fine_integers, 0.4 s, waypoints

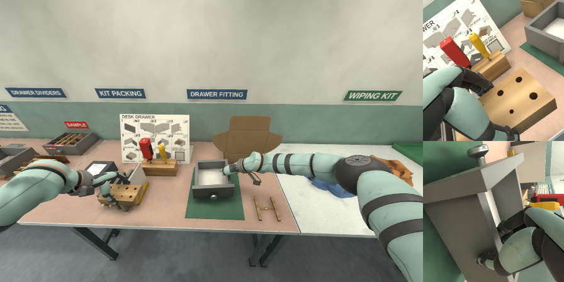R 610 -60 78, 57 8 -82, -14 99 0, 8, tips 14 28 104, 18 48 105, 3 48 105. L 398 319 206, -6 -26 -96, -100 4 5, 54, tips 13 -6 105, 18 -72 105, 3 -73 105. Base. Camera 126 4 630, 81 3 -59, 3 -100 0
60991,-5972,7786,-1732,25284,509,761,1357,2781,10414,1809,4795,10485,297,4809,10532,39823,31930,20589,20181,-20901,2114,5350,1266,-608,10487,1775,-7183,10526,301,-7253,10531,0,0,0

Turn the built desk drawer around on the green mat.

62168,-5637,6290,-1814,26037,411,0,1746,6300,8502,1632,2645,9323,434,3705,9865,39799,31955,20630,20178,-20901,2120,3870,1647,-4992,9163,1718,-4219,9886,327,-5590,10219,-4,6,3
